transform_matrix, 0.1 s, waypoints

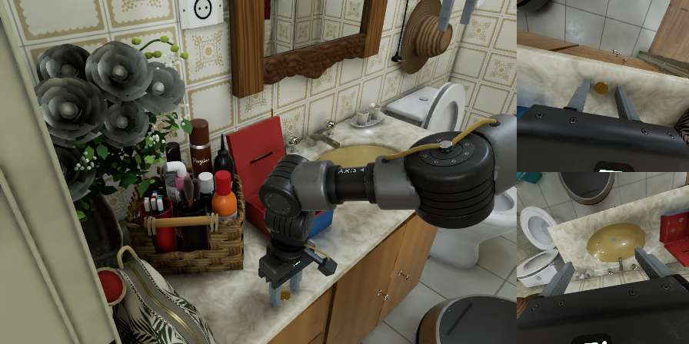R 453 60 462, 0 0 -100, 0 100 0, 110. L 395 672 16, 0 0 -100, 0 100 0, 46. Camera 55 1050 651, 62 -55 -55, -66 -75 0
right matrix: -1.000 0.000 0.000 0.453 0.000 1.000 -0.002 0.060 0.000 -0.002 -1.000 0.462; gripper: 0.110
left matrix: -1.000 0.003 0.001 0.395 0.003 1.000 0.001 0.672 -0.001 0.001 -1.000 0.016; gripper: 0.046

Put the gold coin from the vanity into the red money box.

right matrix: -1.000 0.000 0.000 0.453 0.000 1.000 -0.001 0.060 0.000 -0.001 -1.000 0.463
left matrix: -1.000 0.004 0.008 0.396 0.004 1.000 -0.002 0.671 -0.008 -0.002 -1.000 0.010
